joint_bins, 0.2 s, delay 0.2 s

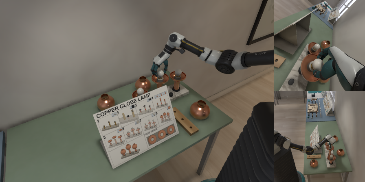R joints 40 38 63 58 -85 -49, 547 -475 231, -1 -1 -100, 81 58 -1, 45, tips 15 17 124, 24 76 125, 6 77 125, -10 40 66, -21 39 60. Torso joints 454. Base. Camera 467 458 857, 19 -75 -64, -98 -21 -5

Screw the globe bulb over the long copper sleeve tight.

129 128 126 128 127 125 105 128 126 128 128 126 129 128 126 129 128 128 128 128 128 128 128 128 128 128
